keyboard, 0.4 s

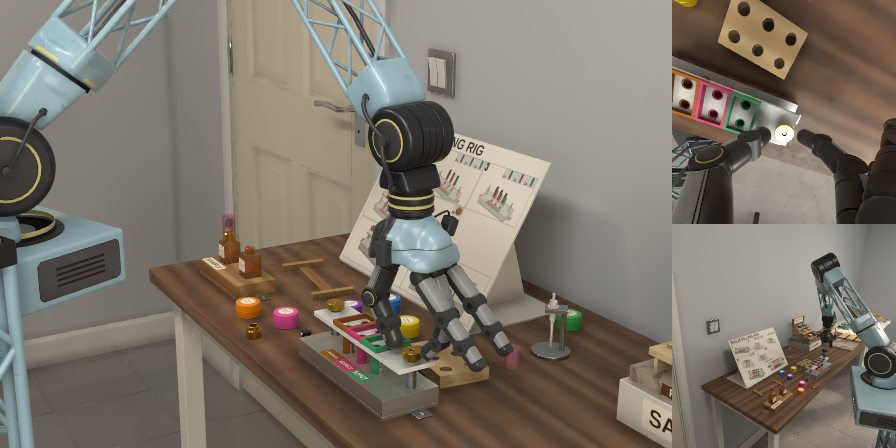R 99 551 1260, 2 100 -1, 75 -2 -67, 34, tips 0 -30 176, 30 125 157, 0 28 178, -30 124 157. Base. Camera 1452, 0 30 96, 100 0 0

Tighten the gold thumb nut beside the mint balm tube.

> s1 k1 q42 x1
